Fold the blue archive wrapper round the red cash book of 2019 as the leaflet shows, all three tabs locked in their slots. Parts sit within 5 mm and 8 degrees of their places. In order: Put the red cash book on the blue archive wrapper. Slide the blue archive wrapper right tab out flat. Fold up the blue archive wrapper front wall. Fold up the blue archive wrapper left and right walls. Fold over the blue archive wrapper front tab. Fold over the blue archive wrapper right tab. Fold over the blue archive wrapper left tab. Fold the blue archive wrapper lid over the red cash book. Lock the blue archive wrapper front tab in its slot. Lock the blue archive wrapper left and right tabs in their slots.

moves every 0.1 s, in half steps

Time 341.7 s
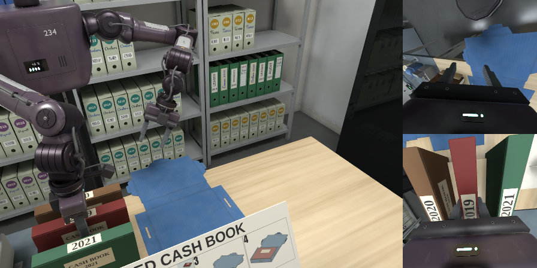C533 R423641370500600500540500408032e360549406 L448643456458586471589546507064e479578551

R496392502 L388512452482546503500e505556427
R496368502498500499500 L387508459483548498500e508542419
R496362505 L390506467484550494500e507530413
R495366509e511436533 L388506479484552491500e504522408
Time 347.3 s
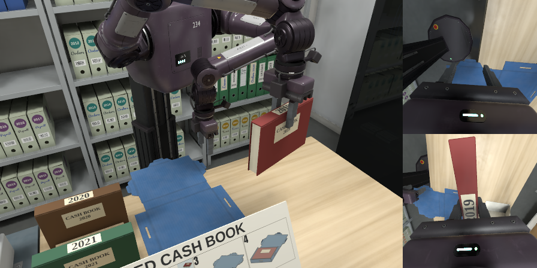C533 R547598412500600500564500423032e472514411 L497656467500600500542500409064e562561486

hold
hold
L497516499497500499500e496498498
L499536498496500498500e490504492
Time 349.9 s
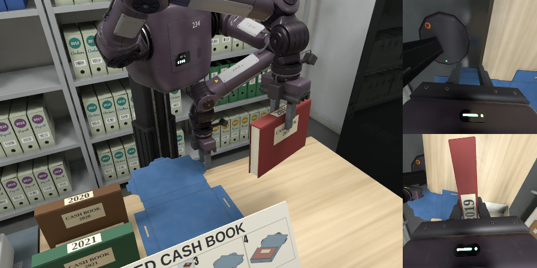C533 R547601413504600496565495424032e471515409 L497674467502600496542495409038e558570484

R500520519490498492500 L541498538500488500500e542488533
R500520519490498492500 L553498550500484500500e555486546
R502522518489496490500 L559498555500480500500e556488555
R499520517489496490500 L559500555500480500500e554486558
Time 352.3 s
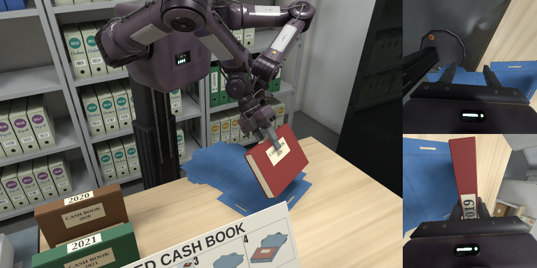C533 R549634432546578458558437448032e489526417 L548663488502600498564497423064e588559540

L589494439501520502500
R496498500498500497500 L589496439501520502500e499484479
R496494500 L589496439502520499500e497484462
L586496441502520499500e497490462
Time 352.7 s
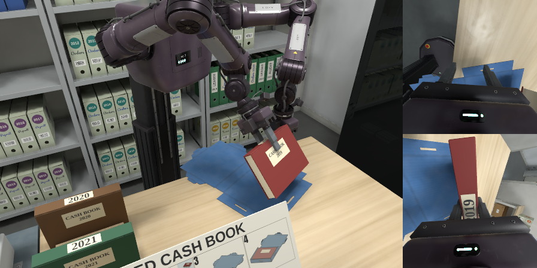C533 R549635433548577457557436448032e491527418 L569662475500600500552499414064e587555536

L572496450500516500500e495494463
L556496462500512500500
L530496481
L507498496
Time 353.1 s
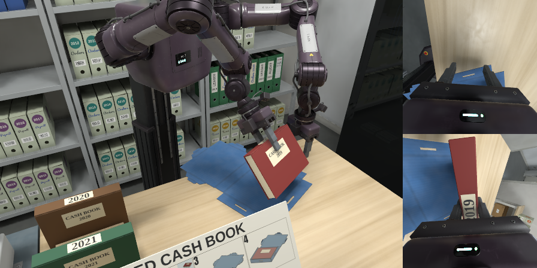C533 R549635433547577457557436448032e491527418 L581662466500600500543500410064e587554530

hold
hold
hold
hold
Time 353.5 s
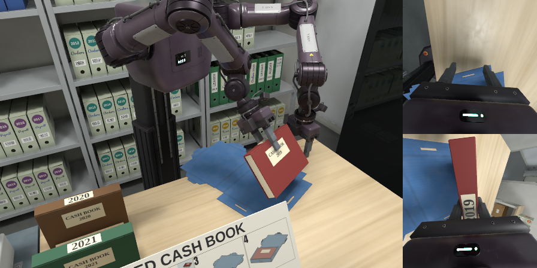C533 R549635433548577457557436448032e491527418 L582662466500600500544500410064e587554530

R496496498
R496496498496500498500
hold
R496494500499500498500
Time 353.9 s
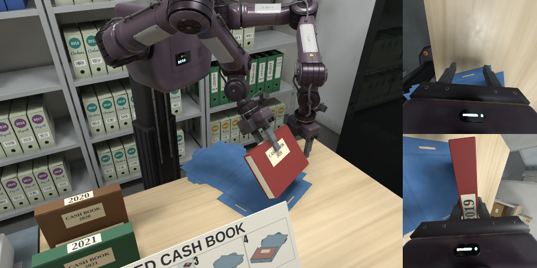C533 R549635432548576456557435449032e491527419 L582662466500600500544500410064e587554530

R497494499
hold
R495512503499502498500 L497498499
R492542505
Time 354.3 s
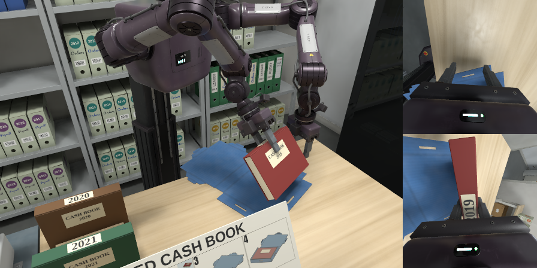C533 R549638432547576456556435448032e491528419 L582662466500600500544500410064e587554530

R491560508499502498500
R493560504
R495546503e512548493
R494526502e502540485
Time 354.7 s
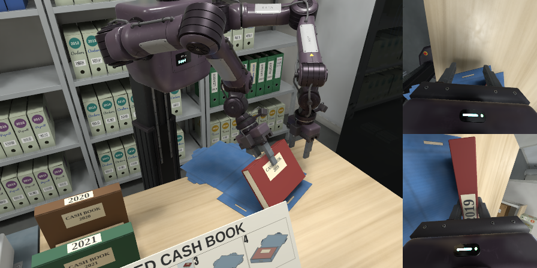C533 R549651433547576456556435448032e496539419 L582662466500600500544500410064e587554530

R496512500500500500536
hold
hold
R497500499
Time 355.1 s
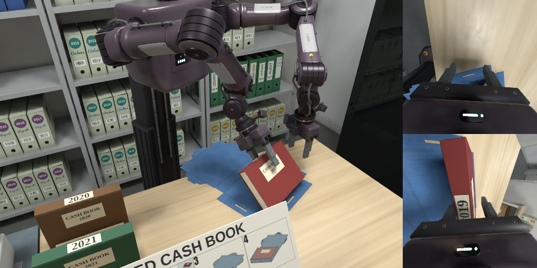C533 R548651433547576456556435448061e496542418 L582662466500600500544500410064e587554530

hold
hold
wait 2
R496498500
R494500502
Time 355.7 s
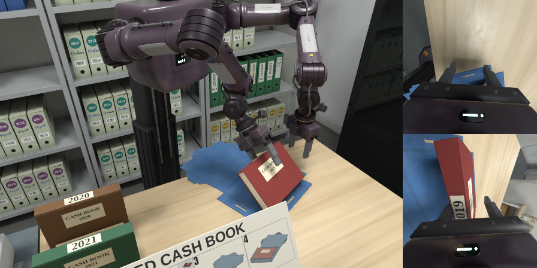C533 R548651433547576456556435448068e496542418 L582662466500600500544500410064e587554530

R488504507
R481510515
R478516521
R474520523e504538495
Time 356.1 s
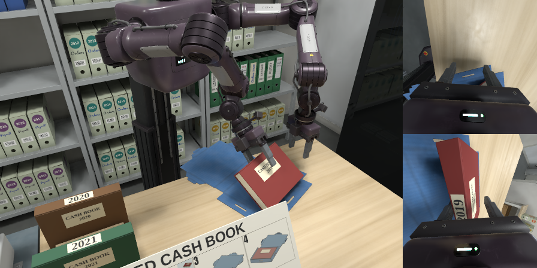C533 R545654436547576456556435448068e498545419 L582662466500600500544500410064e587554530

R473522524e501546490
R473524522
R477526519 L495498492500506500495
R480526517 L493498481500516500500
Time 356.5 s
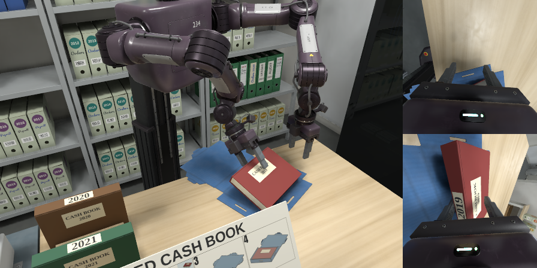C533 R541660441547576456556435448068e499553420 L582662465500600500542500409064e586554529

R482522513 L490498469500526500500
R485520510 L488498455502536499500
R488518507 L487498449502540499500
R490514506e499518498 L487498449500540500500
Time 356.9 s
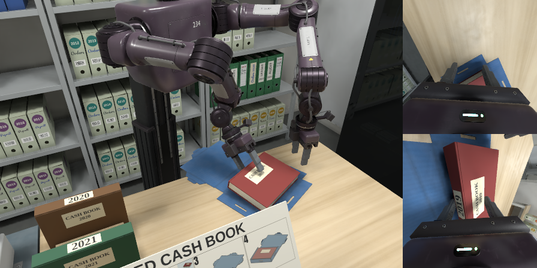C533 R538665443547576456556435448069e501558422 L579662455500600501514501401059e584554520

R488508507e496520490 L485498450500540500500
R486502511e495520489 L487498449499540498500
R484498512509500511500e484500470 L487496449499540498500
R486492511525500529500e461472442 L487498449500540500500
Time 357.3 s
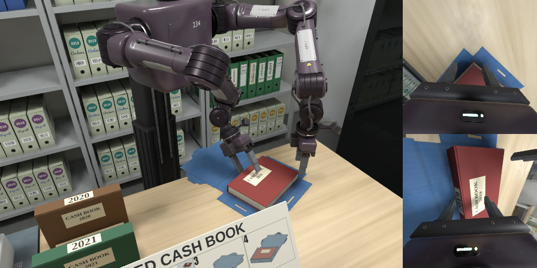C533 R535666445542581460560442445068e499562419 L577662444500600501484501401059e579553509

R485490510537500540500e449460431 L487500449500540500500
R484490512543500542500e450468439 L487500449500540500500
R482488523533486538460 L490500450500540500500
R474492540521458529460 L492502450499540498500
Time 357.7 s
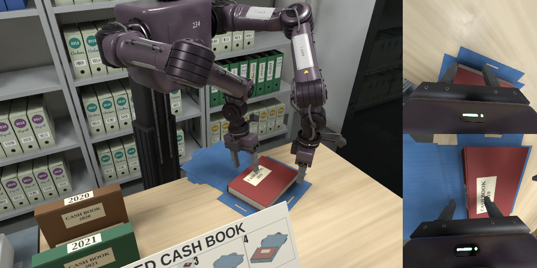C533 R532664449517597485577477440068e490555408 L575662432500600501454501411059e573554498

R467494552512440523460 L492502450499540498500
R464496556508436521500 L493504452500540500500e459528450
R467506552507436519460 L495506451500536500500e453540456
R472520541507436519460 L498512452502528499500e447546453
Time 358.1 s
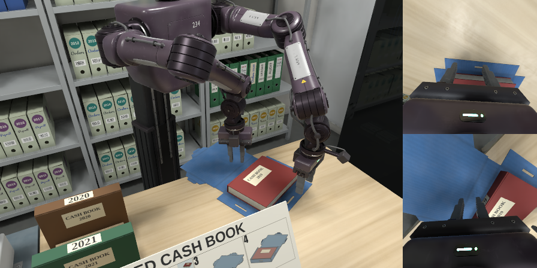C533 R525665460506600497598493483021e491553409 L574664421501600501431501428059e564558488

R479528527505448516472e519508519 L496518456499518498500e440552453
R489532512504470510500e514514515 L496528464
R496532505502488503500e512516511 L499530479
R495528503 L496534493500500500500
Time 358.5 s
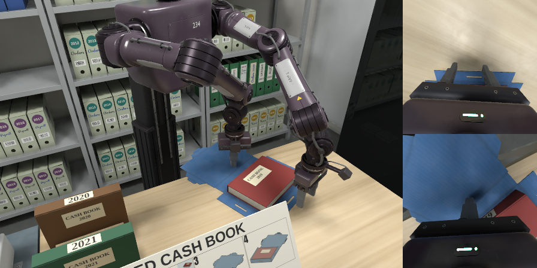C533 R523672462500600500600500503000e494556412 L574670414501600501427502431059e553569480

R498516501 L498522501
R497516502500500500500 L494524509498496501500
R501510502 L498512508498492501500
R501512502 L500506507498496501500
